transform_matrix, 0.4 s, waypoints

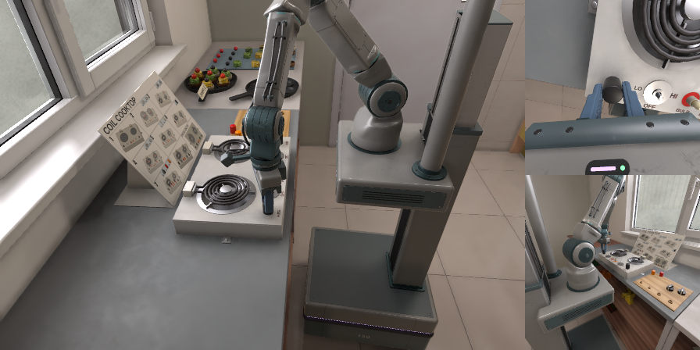R 343 354 88, 1 0 -100, 37 -93 0, 27. Base. Camera 214 990 668, 17 -78 -60, -98 -18 -4
matrix: 0.928 0.373 0.005 0.343 0.373 -0.928 -0.002 0.354 0.004 0.004 -1.000 0.088; gripper: 0.027
base: 0.000 0.000 0.000

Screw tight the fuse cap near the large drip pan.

matrix: 0.935 -0.355 0.002 0.342 -0.355 -0.935 0.000 0.353 0.002 -0.001 -1.000 0.088; gripper: 0.024
